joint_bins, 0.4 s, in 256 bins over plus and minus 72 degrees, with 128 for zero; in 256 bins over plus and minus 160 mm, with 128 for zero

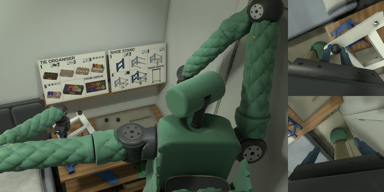R joints 165 -1 -147 139 -14 29 -135, 444 -15 580, 0 0 -100, 0 -100 0, 110. L joints 90 102 -112 124 77 -72 98, 442 632 307, 0 0 -100, 97 -26 0, 29. Torso joints 934. Base. Camera -689 285 1579, 77 -7 -64, -3 -100 7

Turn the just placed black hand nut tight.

128 128 128 128 128 128 128 255 124 128 131 128 128 129 44 0 128 128 128 128
